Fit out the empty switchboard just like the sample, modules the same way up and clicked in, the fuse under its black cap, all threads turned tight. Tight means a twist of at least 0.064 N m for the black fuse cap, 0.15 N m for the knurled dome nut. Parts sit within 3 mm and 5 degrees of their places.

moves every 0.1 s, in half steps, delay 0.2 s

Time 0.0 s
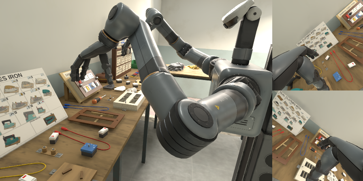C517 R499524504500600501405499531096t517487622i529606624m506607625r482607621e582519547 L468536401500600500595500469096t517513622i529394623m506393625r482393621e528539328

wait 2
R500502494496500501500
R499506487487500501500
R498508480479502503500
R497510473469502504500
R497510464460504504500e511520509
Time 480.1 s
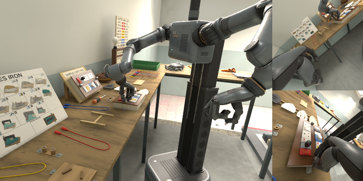C517 R490596517500600499569501572014t516528624i524558625m506559625r487541566e498518575 L575564385500600501595501468011t517473608i526434609m506456575r487460567e631466437

R500500500500536500500t503523493i499490495m500491495r500500497
R500500500500566500500t504530489i499486494m500487493
R500500500500592500500r500500497e485508560
R501498501499606501500i499485494r500500497
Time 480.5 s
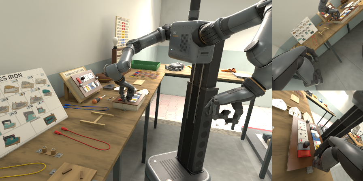C517 R490596517500600499583501556010t516530623i524557624m506558624r487541565e498519577 L575564385500600501595501468011t517473608i526434609m506456575r487460567e631466437

R500498500499612501500m500487494
R500498500500614500500r500500497
R500498500500614500500e505506609
R497500500500612503500r500501497
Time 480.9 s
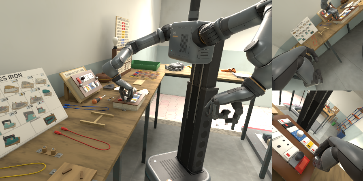C517 R490596517499600500598501478009t516531623i524557625m506558624r487541561e495522594 L575563385500600501595501468011t517473608i526434609m506456575r487460567e631466437

R499500501500604503500
R497500503499598501500e528516580
R497500503499594501500r500501498
R499500501500592503500e546546553
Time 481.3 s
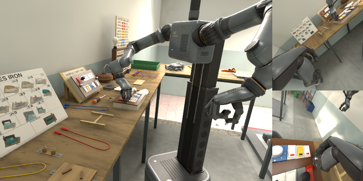C517 R490595516499600500550500413009t516531623i524557625m506558625r487542558e497523616 L576564385500600501595501468011t517473608i526434609m506456575r487460567e631466437

R497500503500592503500 L499498501
R497500503500598503500
R497500503501606501500
R497500503501612501500
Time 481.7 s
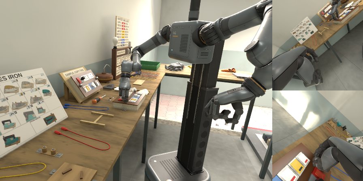C517 R490595516500600499482499402009t516531623i524557625m506558625r486542557e507533628 L575563385500600501595501468011t517473608i526434609m506456575r487460567e631466437

R497500503503614503500
R496500504503614503500
R497498506503612503500
R498498504503600503500
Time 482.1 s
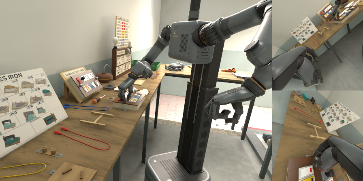C517 R489595516500600499414499449009t516531623i524557625m506558625r486542556e525552621 L575563385500600501595501468011t517473608i526434609m506456575r487460567e631466437

R500498503501580501500
R500498503500546500500 L500498503
hold
Rt504525491i499486495m500490495r500501500
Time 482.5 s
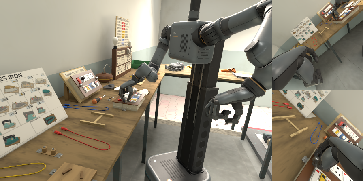C517 R489595517499600499401499515009t516531623i524557625m506557624r486542556e537561602 L575564385500600501595501468011t517473608i526434609m506456575r487460567e631466437

Rt504526490i499486494m500489494
Rt503521493i499488496m500491496
R500496503500494500500t501507498i500496498m500497498r500499500
R500496503500490500500t500499500i500501500m500501500r500499500
R500494503500488500500t500499500i500501500m500501500
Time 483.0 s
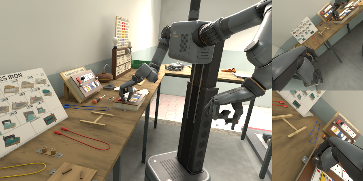C517 R489595517499600499402499517009t517531623i524557625m506557624r486543556e538561599 L575564385500600501595501468011t517473608i526434609m506456575r487460567e631466437

R500490503500482500500t500499500i500502500m500502500e485494522
R500492500500456500500t500499500i500502500m500503500e474488546
R501496499500428500500t500496499i501506499m500507500r500499502e467482571
R501500499499406499500i501507499m500507500r500499505
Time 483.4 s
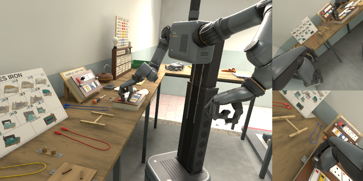C517 R489594517499600499400499509015t517528624i525560625m506558624r486542556e536561602 L575564385500600501595501468011t517473608i526434609m506456575r487460567e631466437

R503500500499392499500t500498500i500505500r500498506e444450592
R503498500499386499500t500502500r500498506
R503498500499384499500r500499505
R503498500499388499500r500500504
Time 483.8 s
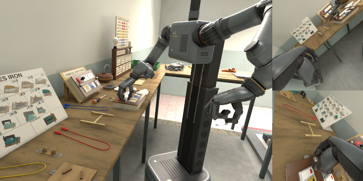C517 R489594517498600500416498446025t517524623i525566624m506565624r487541561e527554619 L575563385500600501595501468011t517473608i526434609m506456575r487460567e631466437

R503498500499392499500
R500498500499398499500
R499498501499406499500
R499496501500408497500
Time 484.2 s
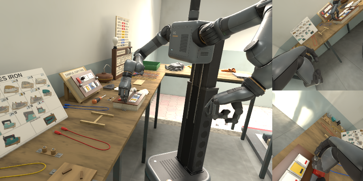C517 R490594516498600500485500401022t517527623i525566625m506566624r487540566e509535628 L575563385500600501595501468011t517473608i526434609m506456575r487460567e631466437

R501496499500404497500
R503496497499398496500
R503496497500392497500
R503496497500388497500
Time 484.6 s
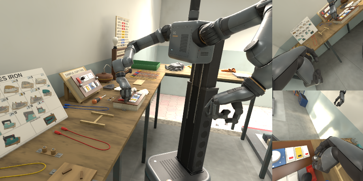C517 R489594517497600500554501416022t517527623i525566625m506566624r487540566e497522618 L575563385500600501595501468011t517473608i526434609m506456575r487460567e631466437

R501498499500386497500
R503498500501384499500
R503498500500384500500e506480397
R500500500500388500500
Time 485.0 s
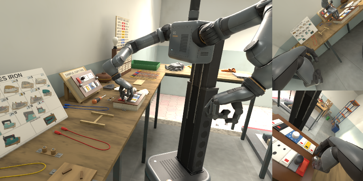C517 R489594517498600498599501483022t517527623i525566625m506566624r487540566e494521597 L575563385500600501595501468011t517473608i526434609m506456575r487460567e631466437

R500504500501400501500
R500506500503418500500
R500504500503452500500
R500502500500482500500
